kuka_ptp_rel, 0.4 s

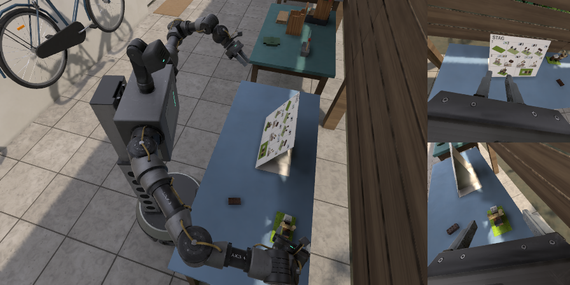R joints 83 60 -83 57 -59 42 -142, 636 -476 234, 41 68 -61, 86 -51 0, 100. L joints 112 91 -88 125 -55 5 -78, 493 433 390, 72 -38 -57, -47 -88 0, 30. Torso joints 734. Base. Camera 343 -764 1170, -2 62 -79, 100 3 0

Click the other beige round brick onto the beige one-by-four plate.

R: PTP_REL {A1 0.28, A2 0.41, A3 -0.03, A4 0.28, A5 -0.34, A6 0.11, A7 -0.11}
L: PTP_REL {A1 0.07, A2 0.03, A3 0.07, A4 0.18, A5 -0.10, A6 -0.04, A7 0.14}
